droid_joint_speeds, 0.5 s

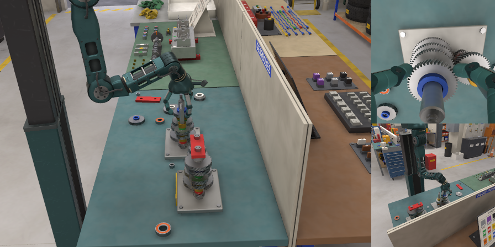R joints -7 -5 115 26 -79 140, 387 86 146, 0 0 -100, -65 -76 0, 67, tips 0 -41 152, 35 20 152, -38 22 152. Torso joints 828. Base. Camera 201 -1336 914, 12 86 -50, 99 -16 -4

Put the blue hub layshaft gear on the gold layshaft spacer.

[0.00, 0.01, 0.05, 0.00, -0.06, 0.03, 0.46, 0.000, -0.013, 0.000, 0.012, 0.005, 0.000, -0.008, 0.007, 0.000, 0.000, 0.000, 0.000, 0.000]
